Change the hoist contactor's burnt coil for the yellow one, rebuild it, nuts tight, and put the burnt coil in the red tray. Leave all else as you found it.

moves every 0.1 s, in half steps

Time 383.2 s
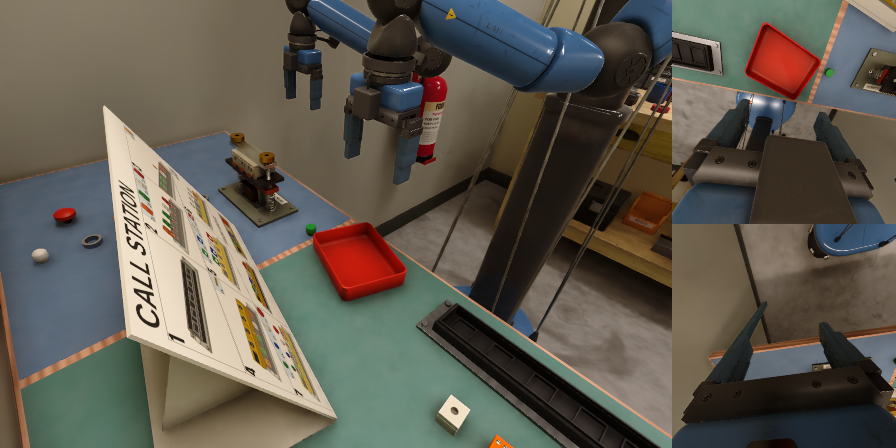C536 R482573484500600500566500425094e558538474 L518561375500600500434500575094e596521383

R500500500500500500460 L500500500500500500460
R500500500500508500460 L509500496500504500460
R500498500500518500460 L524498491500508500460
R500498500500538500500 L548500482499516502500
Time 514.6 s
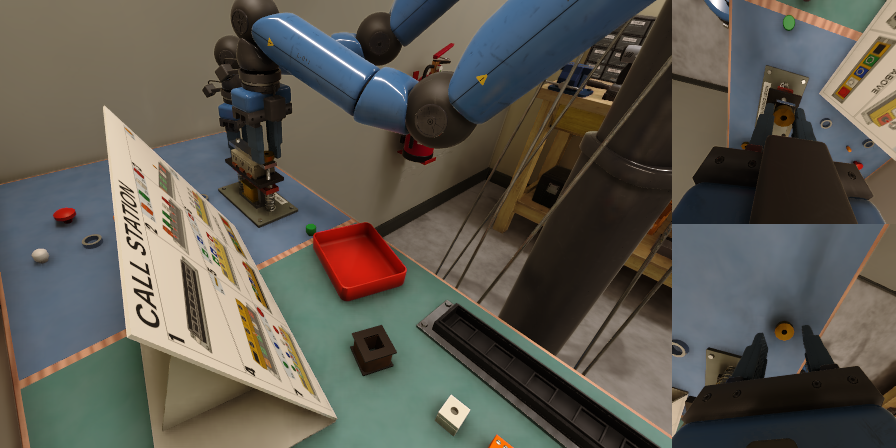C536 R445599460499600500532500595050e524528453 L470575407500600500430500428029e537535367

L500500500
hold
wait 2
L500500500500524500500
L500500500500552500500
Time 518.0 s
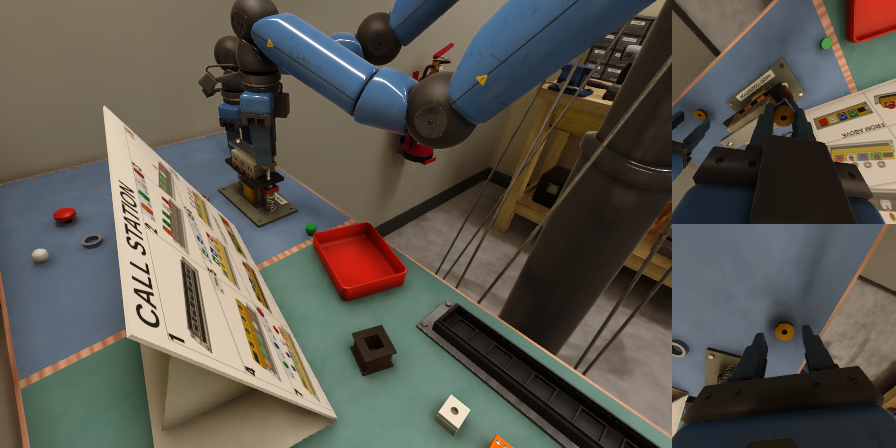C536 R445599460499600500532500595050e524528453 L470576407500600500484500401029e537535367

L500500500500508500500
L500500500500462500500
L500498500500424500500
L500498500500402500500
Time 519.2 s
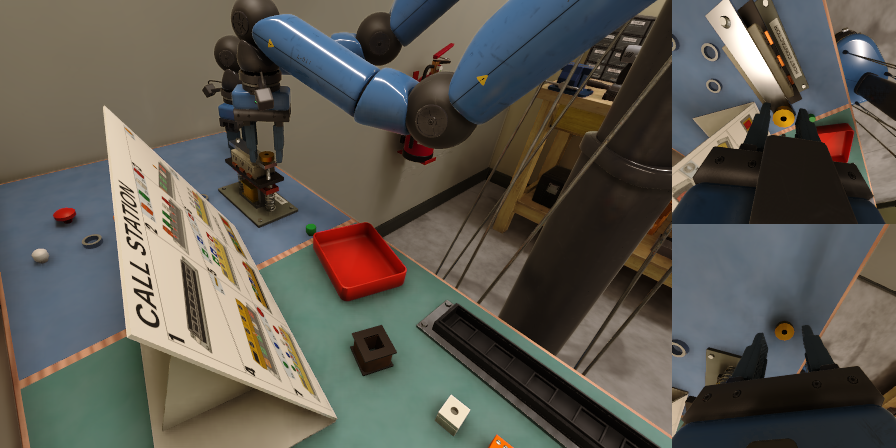C536 R445599460499600500532500595050e524528453 L470576407500600500599500513038e537535367

L500498500500390500500
L500498500500390500500
L500500500500392500500
L503500499500392500500
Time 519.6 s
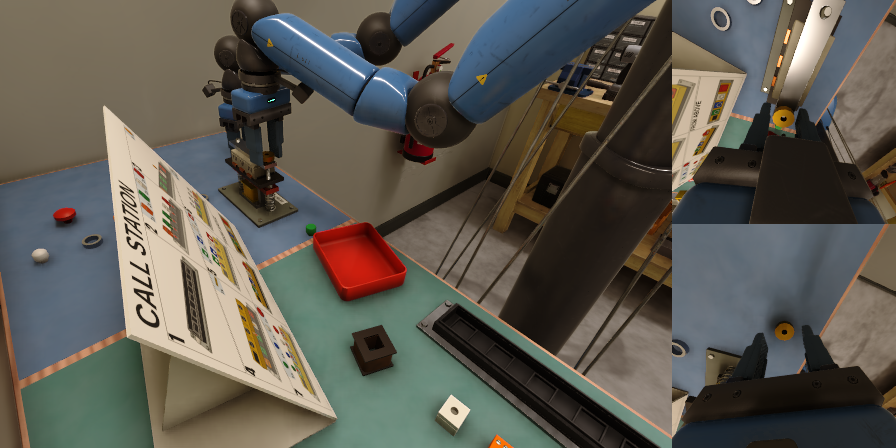C536 R445599460499600500532500595050e524528453 L470576407500600500557500582038e537535367

L503500499500390500500
L500500500500390500500
L500500500500390500500
L500498500500392500500
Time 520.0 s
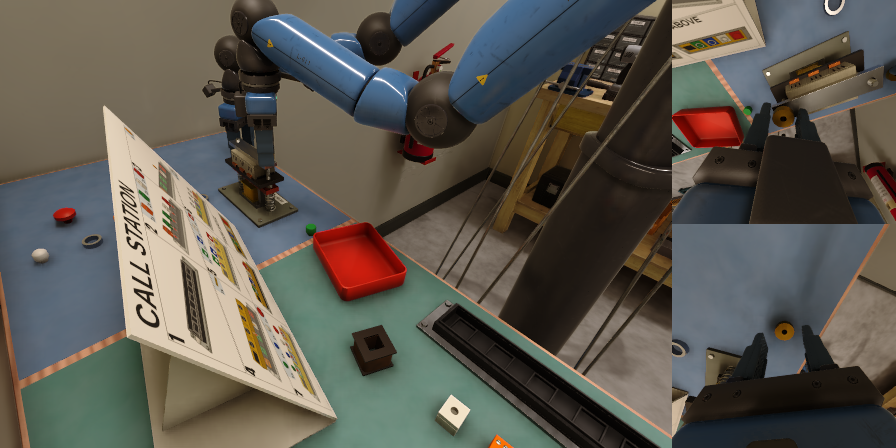C536 R445599460499600500532500595050e524528453 L470576407500600500477500597038e537535367

L500498500500392500500
L500498500499390502500
L500500500499390502500
L502500501500392500500
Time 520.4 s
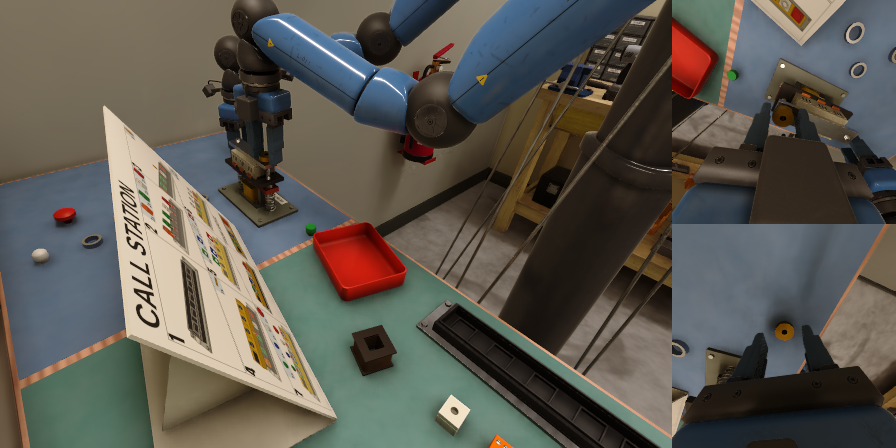C536 R445599460499600500532500595050e524528453 L470576407500600500413500549038e537535367

L503500499500392500500
L500500500500390500500
L500500500502390501500
L500498500502396501462
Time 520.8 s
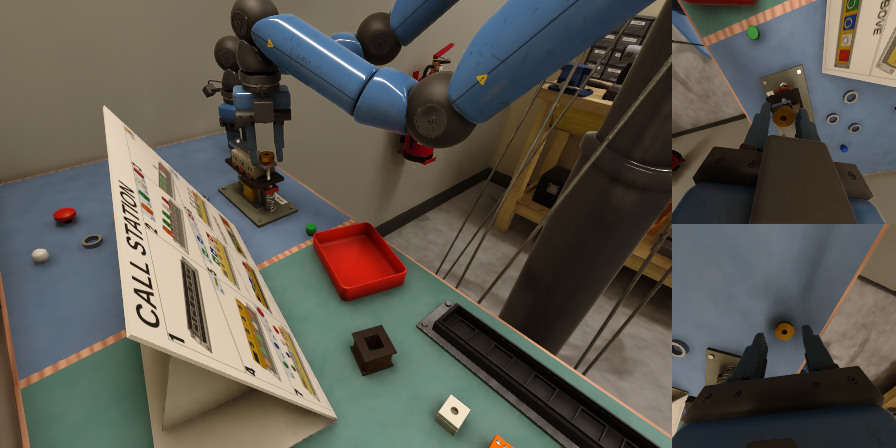C536 R445599460499600500532500595050e524528453 L470576407500600500405500469038e537535367

L501498498500416500500
L500500500498440499500
L500500500500468500500
hold
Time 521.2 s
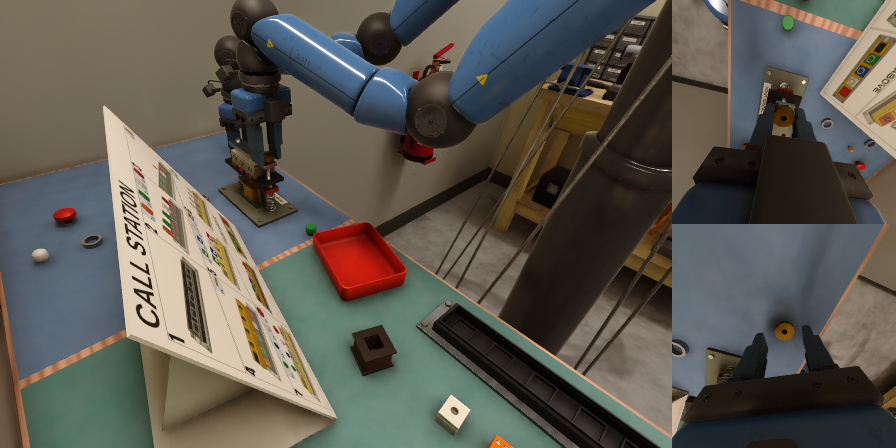C536 R445599460499600500532500595050e524528453 L470576407500600500430500429029e537535367

L500498500500498500500
hold
hold
hold
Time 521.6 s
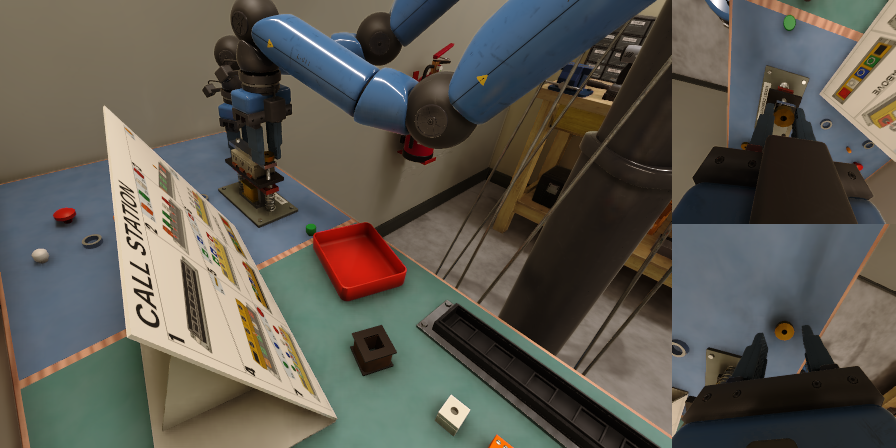C536 R445599460499600500532500595050e524528453 L470576407500600500430500428029e537535367

R500508500 L500498500500524500500
R502518501 L500498500500552500500
R502528501501500498500 L500498500500578500500
R500532500501500498460 L500498500500598500500
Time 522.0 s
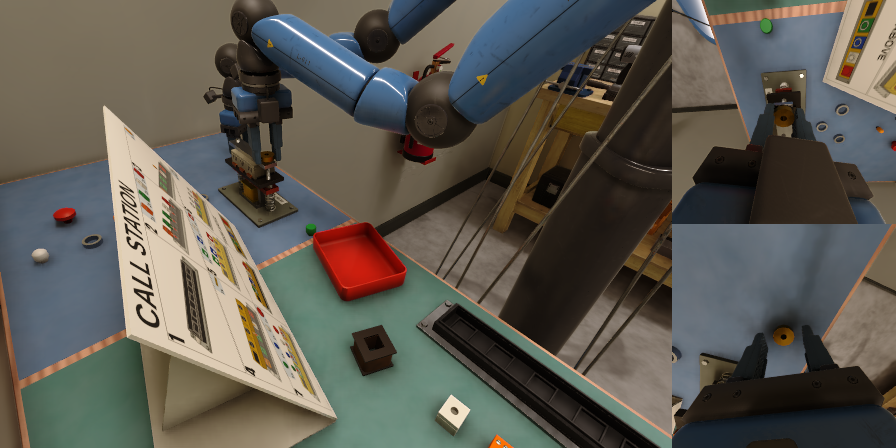C536 R445604461500600500532500595050e523527453 L470576407500600500406500466029e537535367

R501524498500500500460 L500498500500608500500
R500512500500500500460 L500498500500610500500
L500498500500608500500
R500500500500500500460 L500498500500608500500
